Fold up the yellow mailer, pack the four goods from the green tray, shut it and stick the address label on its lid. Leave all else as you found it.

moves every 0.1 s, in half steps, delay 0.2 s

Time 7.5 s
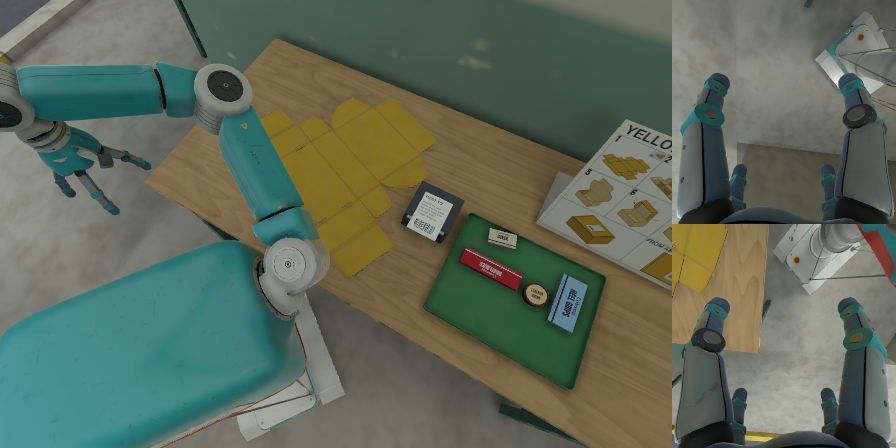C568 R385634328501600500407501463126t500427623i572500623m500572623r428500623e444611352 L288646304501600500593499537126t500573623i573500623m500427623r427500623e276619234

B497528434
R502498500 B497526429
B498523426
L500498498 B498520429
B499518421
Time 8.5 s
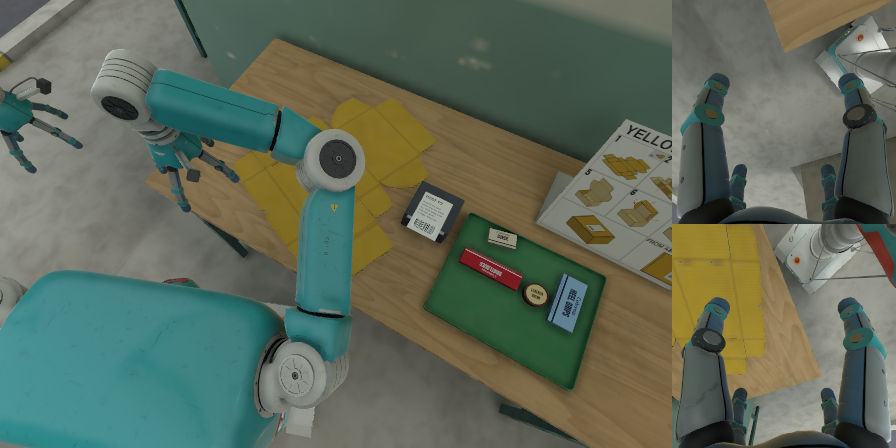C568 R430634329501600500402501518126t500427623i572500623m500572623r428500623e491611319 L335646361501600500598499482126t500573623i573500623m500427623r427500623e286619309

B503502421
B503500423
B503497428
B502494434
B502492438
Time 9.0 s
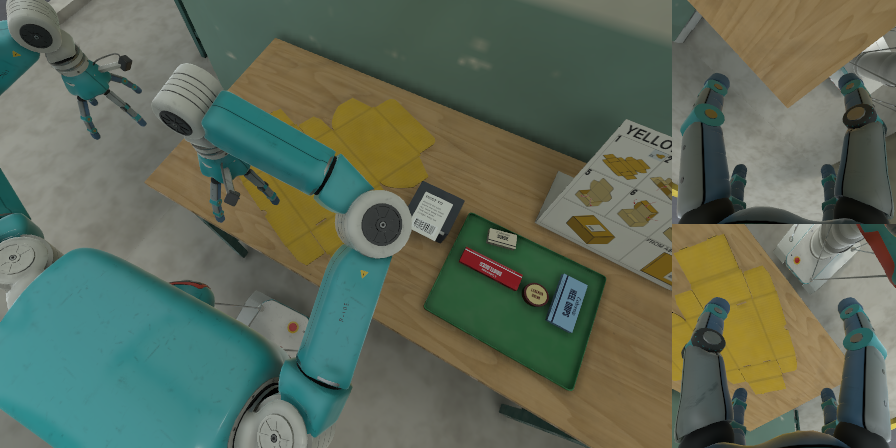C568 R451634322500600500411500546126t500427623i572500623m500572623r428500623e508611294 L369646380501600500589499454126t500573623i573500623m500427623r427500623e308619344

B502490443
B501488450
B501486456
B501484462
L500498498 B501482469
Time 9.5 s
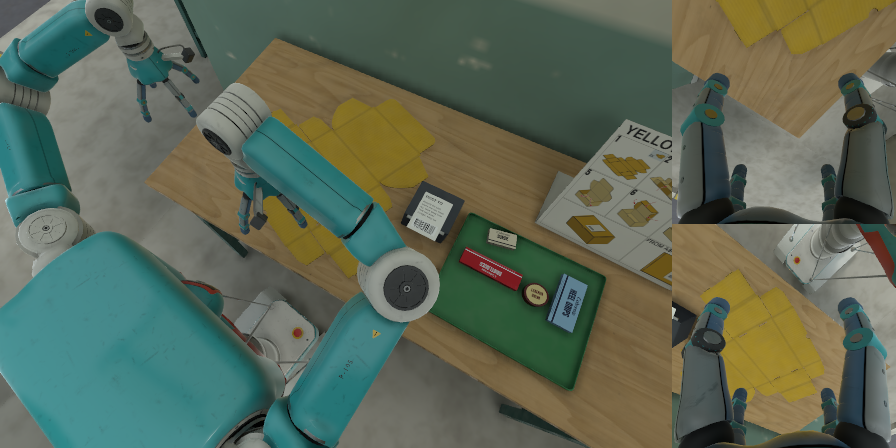C568 R466634314500600500423501564126t500427623i572500623m500572623r428500623e515611273 L399646388501600499577499436126t500573623i573500623m500427623r427500623e332619367

B501481472
L496496497 B501480478
B501479484
B502478488
L496498497
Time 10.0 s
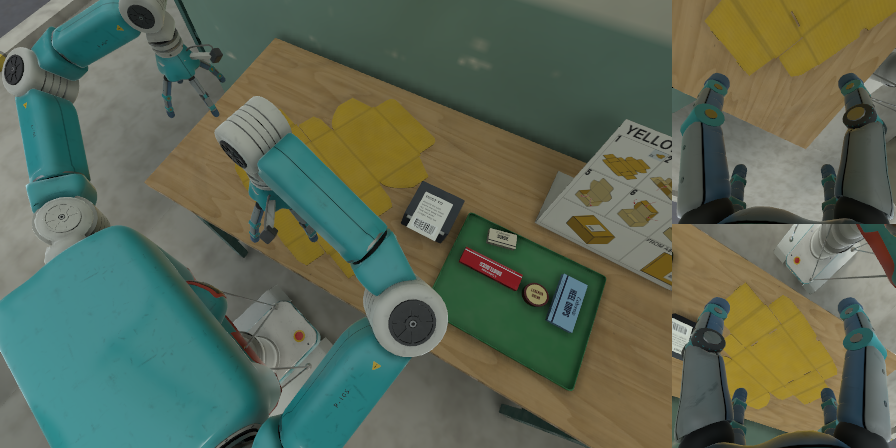C568 R472634309500600500429501571126t500427623i572500623m500572623r428500623e516611263 L411646389501600499571499429126t500573623i573500623m500427623r427500623e344619376

hold
hold
L496496499
hold
hold
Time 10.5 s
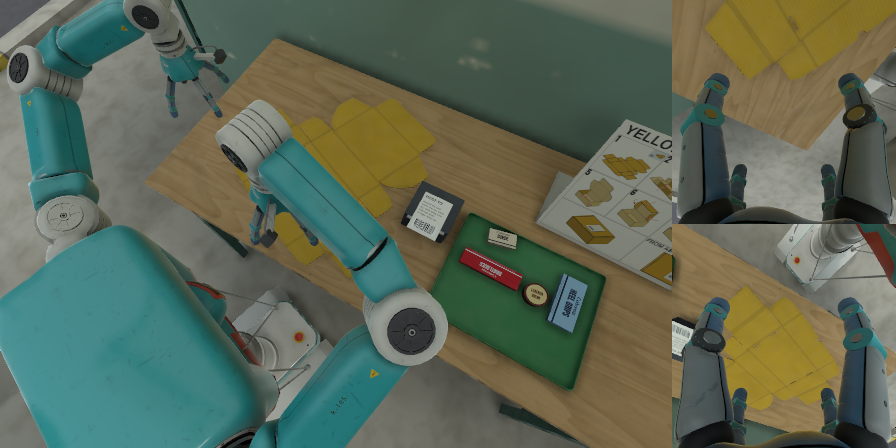C568 R472634308500600500431501572126t500427623i572500623m500572623r428500623e516611260 L413646389501600499569499428126t500573623i573500623m500427623r427500623e346619377

B500500500
L500498498
L502498490498500498500
R498498502 L509502494493498493500
R499500506500498500500 L516506491490498488500
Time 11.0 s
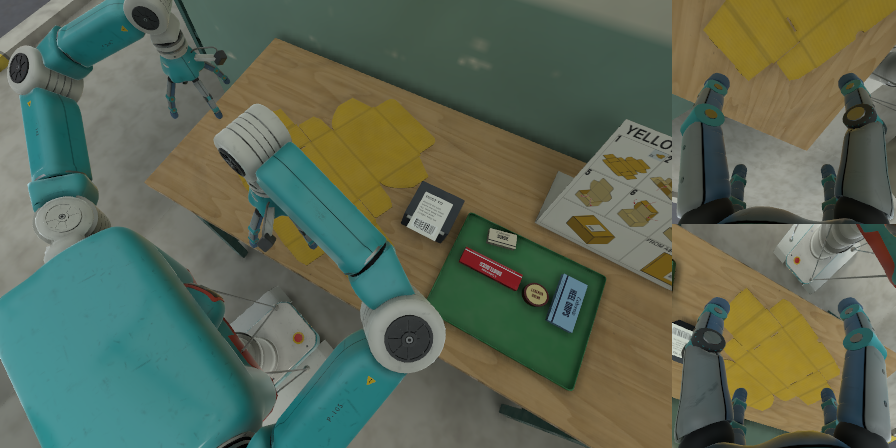C568 R472634306500600500432500573126t500427623i572500623m500572623r428500623e516611259 L414646388501600499569499427126t500573623i573500623m500427623r427500623e347619377

R494496499 L521504484487496483500
L535504478481496480500e500500500
R500498498 L549506477478496478500
R504498499500502500500 L558504474474492473500
L560500470469488470500e502508502
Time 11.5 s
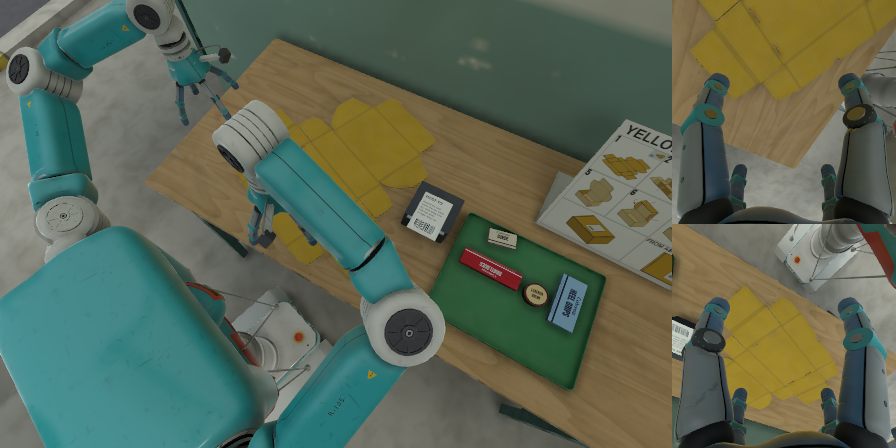C568 R472634308501600500430500572126t500427623i572500623m500572623r428500623e516611261 L421648385515598486570480432126t500573623i573500623m500427623r427500623e346620377

R497496495 L564490471466486465500e504506503
L568482474462480464500e502508502
L573476481456476463500e500510502
L573468489452470461500e500512502
L573458501450464460500e503516505
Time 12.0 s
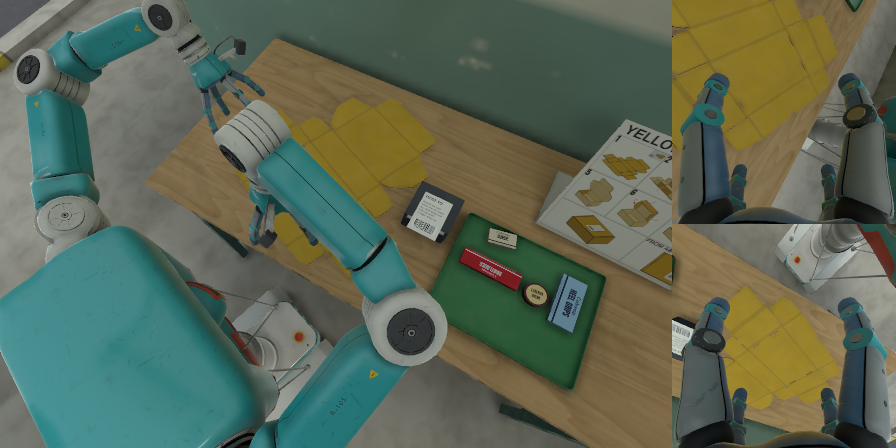C568 R472634308501600500431500572126t500427623i572500623m500572623r428500623e516611261 L440646377546580461566440455126t500573623i573500623m500427623r427500623e347622378

L574450516446460460500e505516505
R500498498 L573444534443458459500e509516506
L569442555442452461500e511516506
L563444577439448464500e509514504
L553450597439444466500e513510505
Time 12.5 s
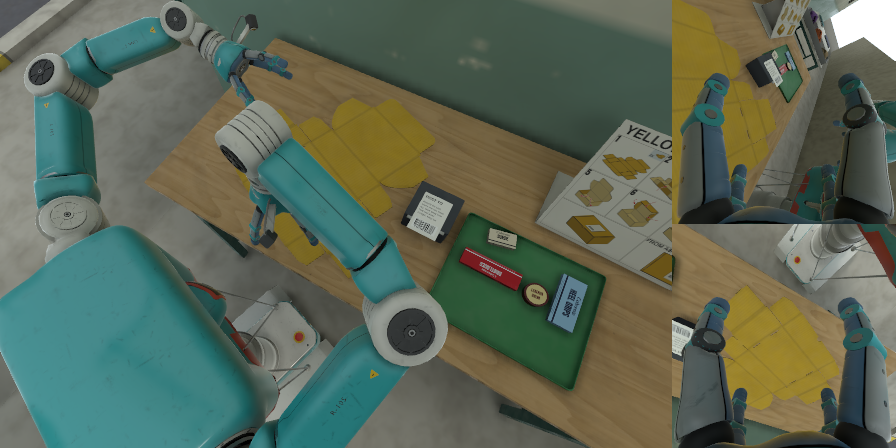C568 R472634308500600500431500572126t500427623i572500623m500572623r428500623e516611261 L461632382584533456543411516126t500573623i573500623m500427623r427500623e349625379

L544466616440438471500e519516508
L531484628441436477500e519514506
L521508630442438483500e525516507
L514526623447440490500e530514505
L509538607454444498500e533510506
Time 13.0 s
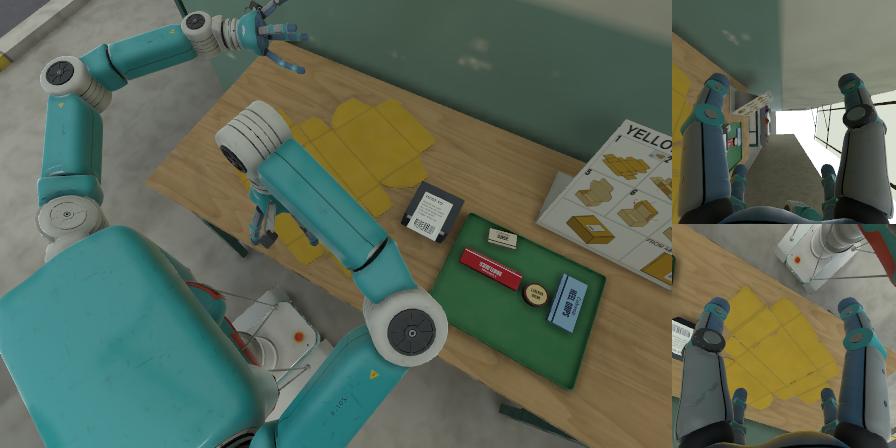C568 R472634308501600500431501572126t500427623i572500623m500572623r428500623e516611260 L474624414600496503495433574126t500573623i573500623m500427623r427500623e354629381

L506552591456450506500e535506507
L502564576457456510500e538506503
L502576557458462517500e538506505
L498578542460466521500e536502503
L495578526459472523500e534502502
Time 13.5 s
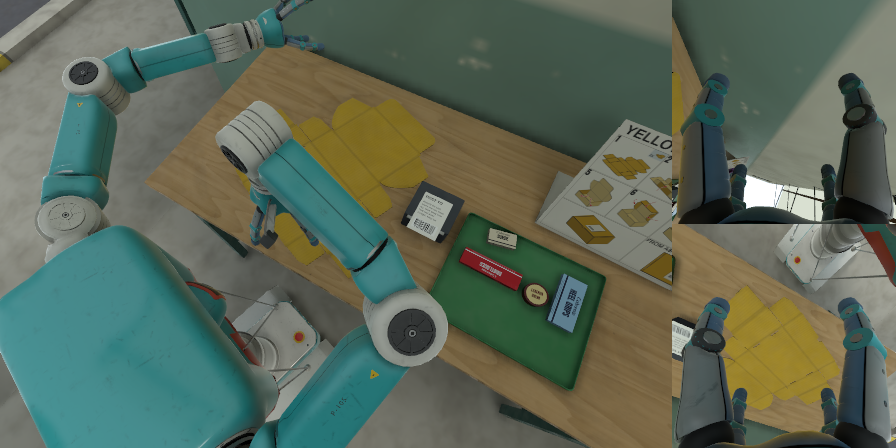C568 R472634308500600500431501572126t500427623i572500623m500572623r428500623e516611260 L475640441587512548458467585126t500573623i573500623m500427623r427500623e363631382

L494578511461476523500
L492576501463480526500
L492564490465486524500
L491560480467490522500
L494552477470492519500
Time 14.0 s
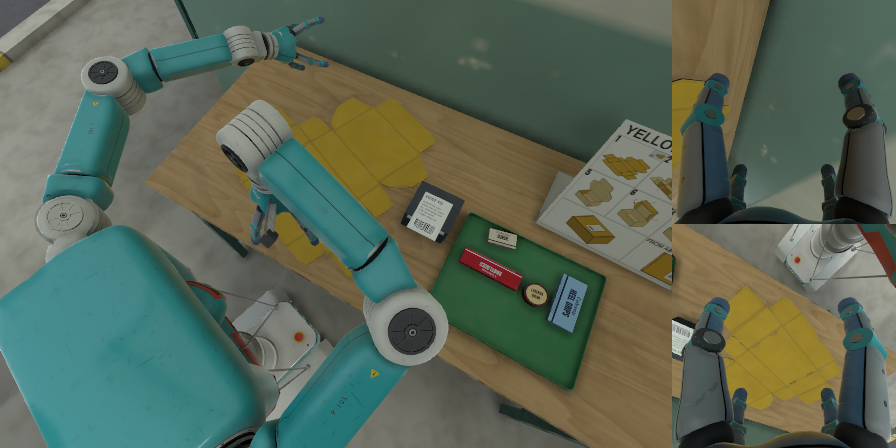C568 R472634308500600500431500572126t500427623i572500623m500572623r428500623e516611260 L474663446568549555444487582126t500573623i573500623m500427623r427500623e372631383

L494544477474494518500
L494534477479498514500e516496499
L494524479482498511500
L495516483486498510500
R498496500 L496510487491500506500
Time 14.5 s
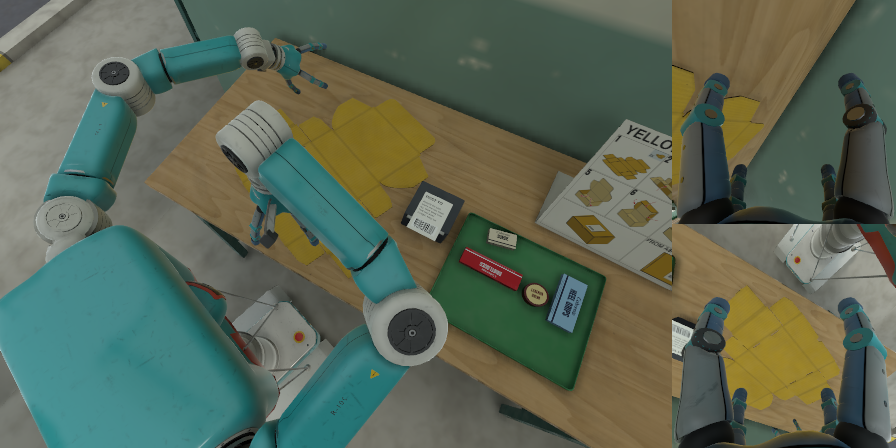C568 R472634308500600500431501572126t500427623i572500623m500572623r428500623e516611260 L472677439555572543441497581126t500573623i573500623m500427623r427500623e378631382

L498504491495500503500
hold
hold
hold
hold
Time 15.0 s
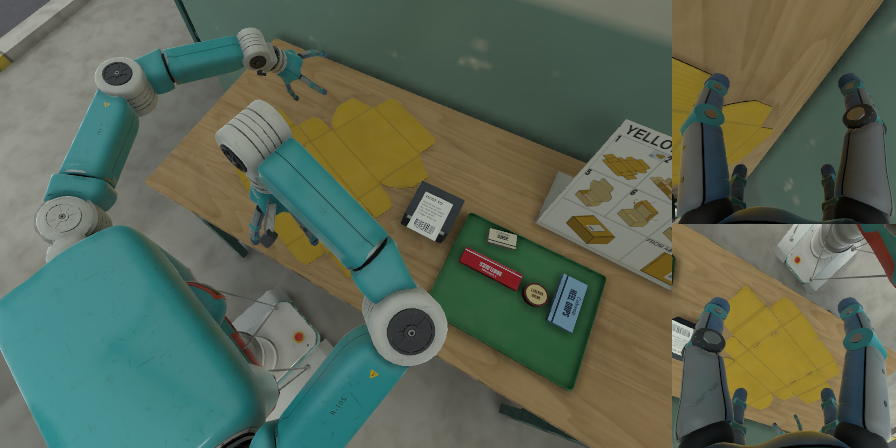C568 R472634308500600500431500572126t500427623i572500623m500572623r428500623e516611260 L471679437552577538440500580126t500573623i573500623m500427623r427500623e379631382

hold
L498494498
hold
L498494500
hold
